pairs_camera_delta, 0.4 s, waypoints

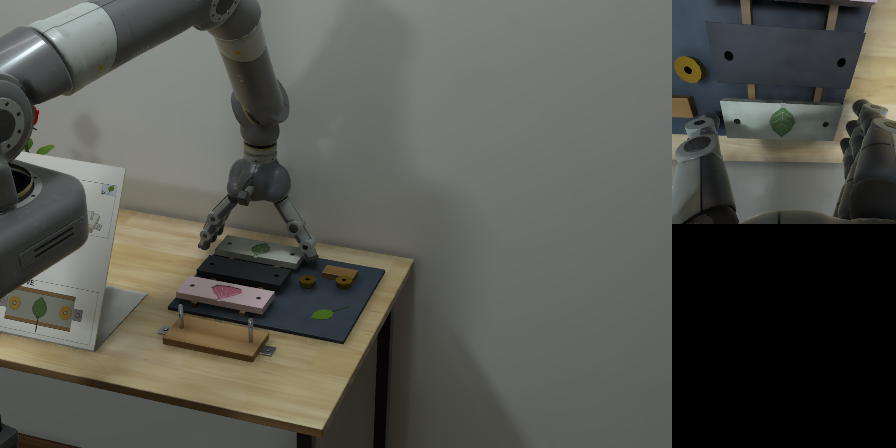R -141 36 2066, -4 88 47, -95 -18 26, 152, tips 0 -100 172, 30 97 174, 0 97 174, -30 97 174. Camera 1801, 2 -88 -47

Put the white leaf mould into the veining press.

position x=+0 y=+8 z=+3 rotation rx=+0.1 ry=+0.0 rz=+0.0 thumb thumb_x=+0 thumb_y=+0 thumb_z=-1 index index_x=+0 index_y=+0 index_z=+0 middle middle_x=+0 middle_y=+0 middle_z=+0 ring ring_x=+0 ring_y=+0 ring_z=+0
